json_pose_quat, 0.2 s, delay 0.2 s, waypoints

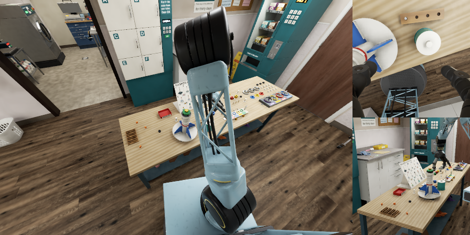R 638 -139 251, 1 -1 -100, -12 -99 1, 112, tips 0 -72 176, 30 124 157, 0 63 178, -30 125 157. Base. Camera 18 192 877, 67 -10 -73, -14 -99 0
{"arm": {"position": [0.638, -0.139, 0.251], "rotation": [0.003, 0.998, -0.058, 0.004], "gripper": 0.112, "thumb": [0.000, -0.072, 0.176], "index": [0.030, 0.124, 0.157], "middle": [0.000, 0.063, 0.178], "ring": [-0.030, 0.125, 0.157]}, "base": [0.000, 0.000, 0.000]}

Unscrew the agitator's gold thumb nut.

{"arm": {"position": [0.637, -0.112, 0.276], "rotation": [0.003, 0.974, -0.228, -0.001], "gripper": 0.095, "thumb": [0.000, -0.064, 0.175], "index": [0.030, 0.124, 0.156], "middle": [0.000, 0.052, 0.178], "ring": [-0.030, 0.124, 0.157]}}
